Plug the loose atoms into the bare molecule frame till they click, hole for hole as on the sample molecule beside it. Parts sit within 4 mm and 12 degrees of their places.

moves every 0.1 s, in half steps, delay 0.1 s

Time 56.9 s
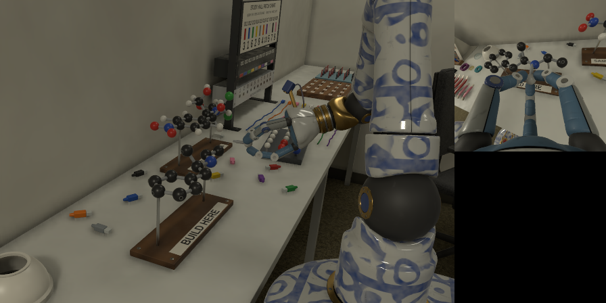C521 R518585481407538499527567569013t500486646i512507646m487507646e565498433

R496518499500500498500
R491536496
R488548495500500498500
R486552493
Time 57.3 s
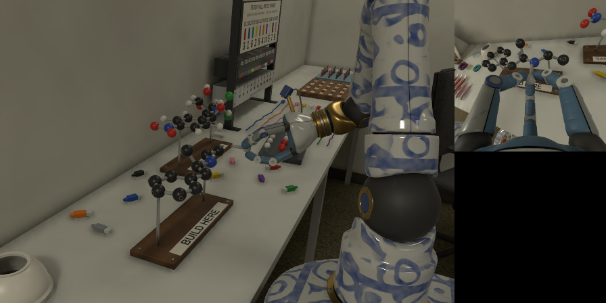C521 R517589481408539499527567569013t500486646i512507646m487507646e565500436

R481540496
R478524501500500502500
R485512499
hold
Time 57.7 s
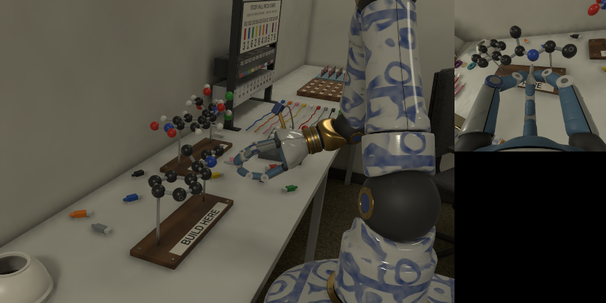C521 R513598481408538498527567569013t500486646i512507646m487507646e563504443

hold
R500498500
hold
Ri486491492m515491491
R496500501500502498500
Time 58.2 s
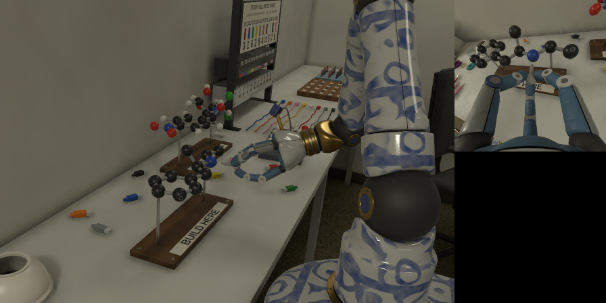C521 R513598481408538499527567569013t500486646i513507646m487507646e562504443

R490498500499506496500
R489498498500508498500
R492498500
R492500502
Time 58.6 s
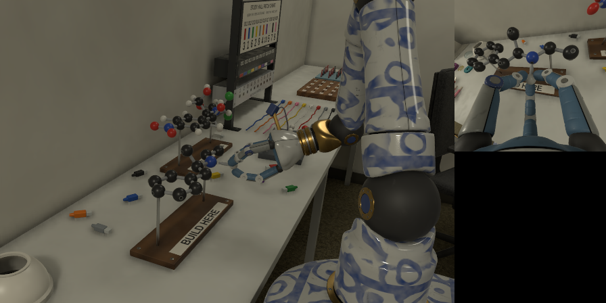C521 R511598481408539502530567567013t500486646i513507646m487507646e562503441

R492500502
R492500502
R492498502
R494498501
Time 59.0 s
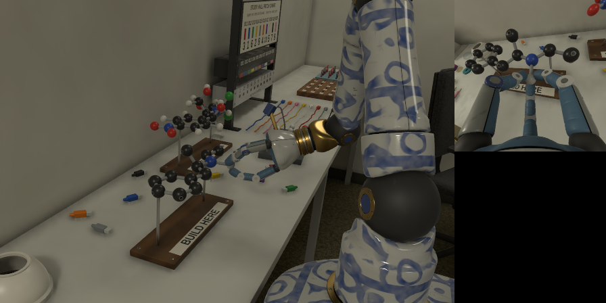C521 R509598481408539502530567567013t500486646i513507646m487507646e561503441

hold
R500500500
hold
hold
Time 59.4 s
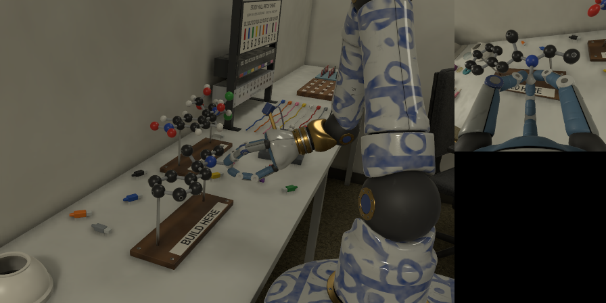C521 R509598481408539502530567567013t500486646i513507646m487507646e561503441

R490500502t500521487i475485481m525484481
R482500502t500533476i462478464m537478464
R479500505t500536471i460476457m541476456
R477500506i461476459
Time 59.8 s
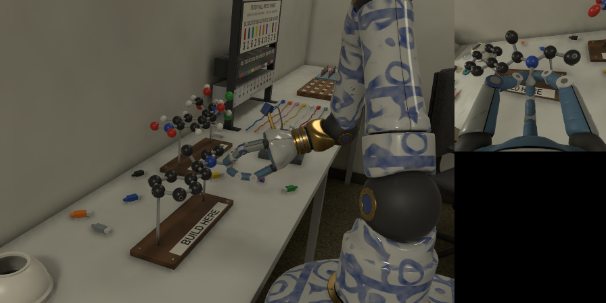C521 R508598481408539502530567567011t500488645i511507645m487507645e561503441

R479500505t500534473i461476458
hold
hold
R488502503
R494502501500500500500
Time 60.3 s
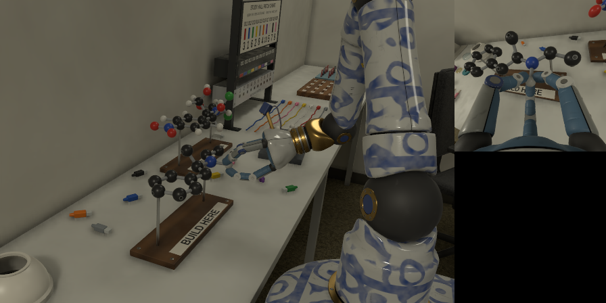C521 R507598481408540502531567567010t500489644i510508644m487508645e560503441

R500500500
R506500499
hold
R504500499
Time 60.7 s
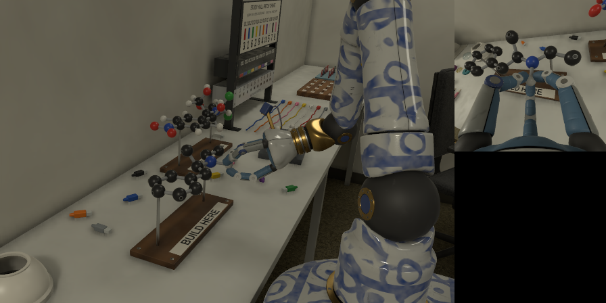C521 R508598481408540502531567567011t500488645i511507645m487508645e560503441

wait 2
R502500500t500519489i476486483m525485483
R500500500t500501500i499500500m501500500
Rt500499500i501500500m499500500
Rt500499500i501501500m499501500
